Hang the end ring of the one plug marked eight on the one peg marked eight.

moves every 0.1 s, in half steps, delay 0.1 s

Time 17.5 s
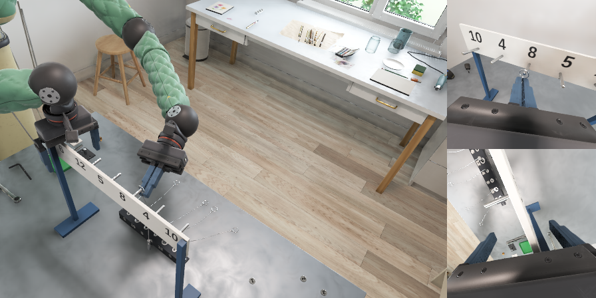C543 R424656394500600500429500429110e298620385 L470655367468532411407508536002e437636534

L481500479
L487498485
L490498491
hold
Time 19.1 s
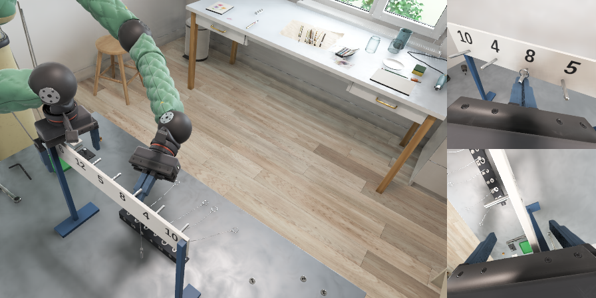C543 R424656394500600500429500429110e298620385 L467656362468532411407508536002e435636530

hold
hold
hold
hold
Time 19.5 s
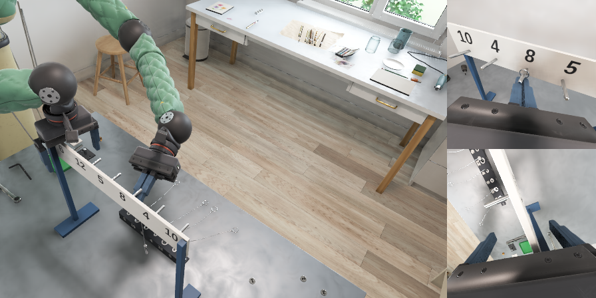C543 R424656394500600500429500429110e298620385 L467656362468532411407508536002e435636530

hold
hold
hold
hold
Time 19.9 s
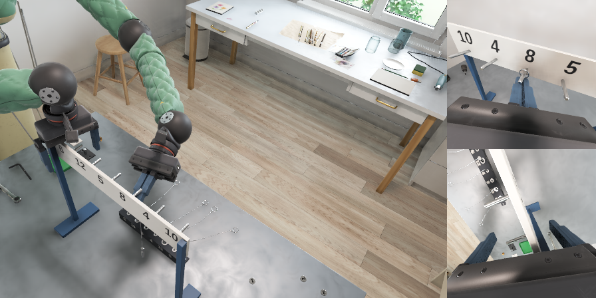C543 R424656394500600500429500429110e298620385 L467656362468532411407508536002e435636530

hold
hold
hold
hold
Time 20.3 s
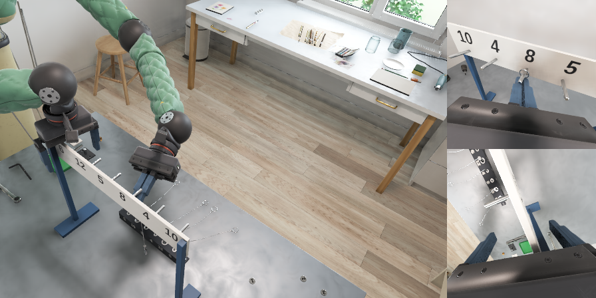C543 R424656394500600500429500429110e298620385 L467656362468532411407508536002e435636530

hold
hold
hold
hold
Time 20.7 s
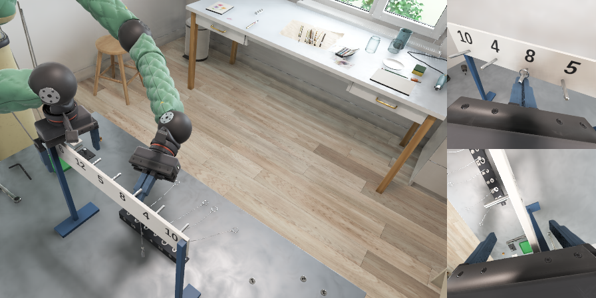C543 R424656394500600500429500429110e298620385 L467656362468532411407508536002e435636530

hold
hold
hold
hold
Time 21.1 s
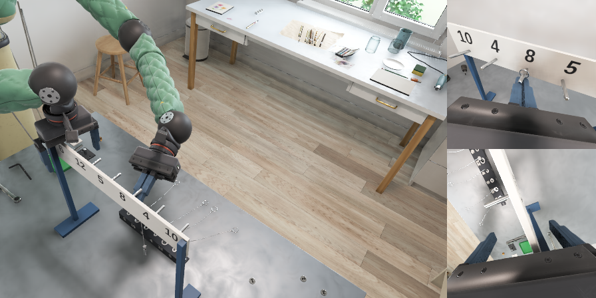C543 R424656394500600500429500429110e298620385 L467656362468532411407508536002e435636530

hold
hold
L496496500500500500518
hold
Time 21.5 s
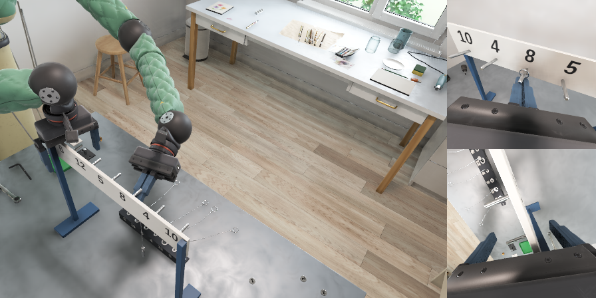C543 R424656394500600500429500429110e298620385 L467656362468532411407508536002e435636530

hold
hold
hold
hold
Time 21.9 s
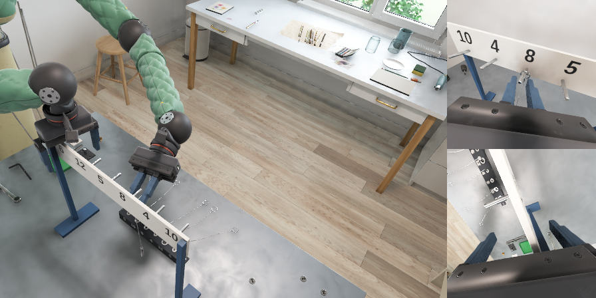C543 R424656394500600500429500429110e298620385 L467656362468532411407508537020e435636529

L500494506
L503492514
L510488529500500498505
L520484543
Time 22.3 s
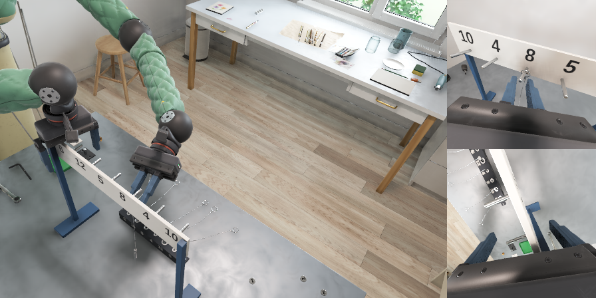C543 R424656394500600500429500429110e298620385 L467656364468532411407508536020e435636531

L532482562500500500510
L536478574
L538476576500500500504
L532478566
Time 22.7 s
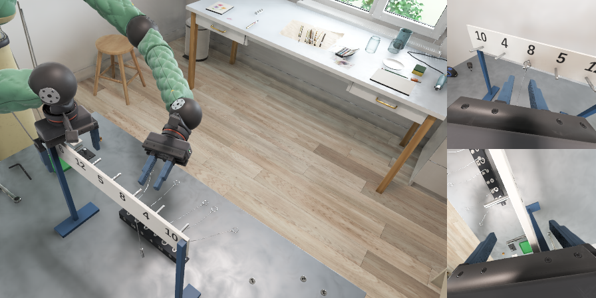C543 R424656394500600500429500429110e298620385 L474653376468532411407509536030e440637543

L523482551
L514488535
L505492518
L500494506
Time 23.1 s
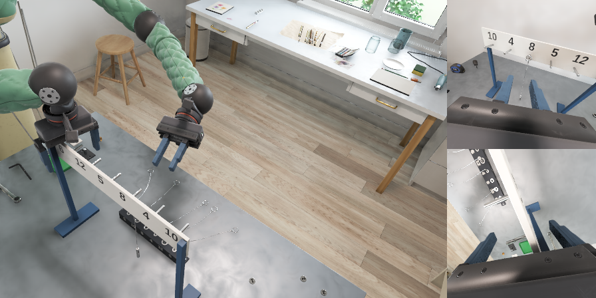C543 R424656394500600500429500429110e298620385 L480650387468532411407509536034e444636553

L498494502
hold
hold
hold
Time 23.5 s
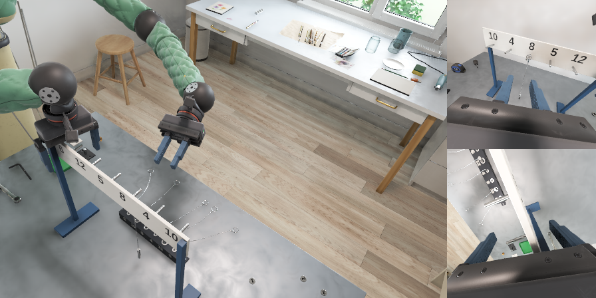C543 R424656394500600500429500429110e298620385 L481649388468532411407509536034e444636553

L496496500
hold
hold
hold
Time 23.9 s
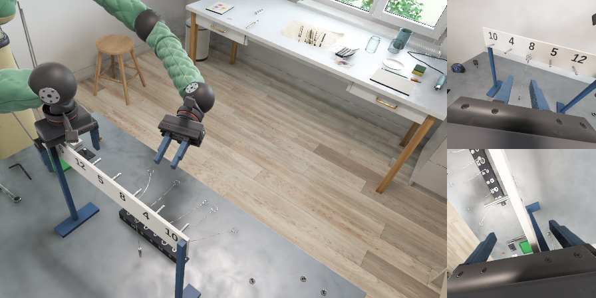C543 R424656394500600500429500429110e298620385 L481650388468532411407509537034e444636553

hold
hold
hold
hold
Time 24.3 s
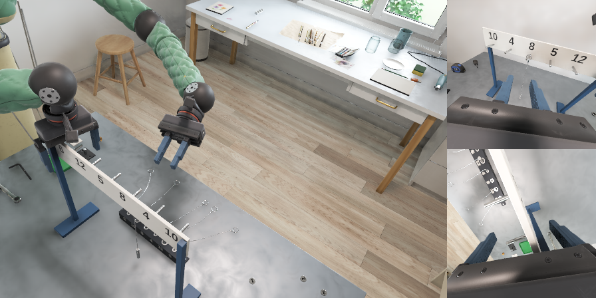C543 R424656394500600500429500429110e298620385 L481649388468532411407509537034e444636553

hold
hold
hold
hold
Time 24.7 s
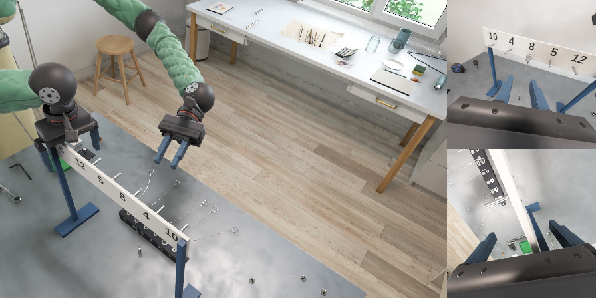C543 R424656394500600500429500429110e298620385 L480649388468532411407509537034e444636553

hold
hold
hold
hold
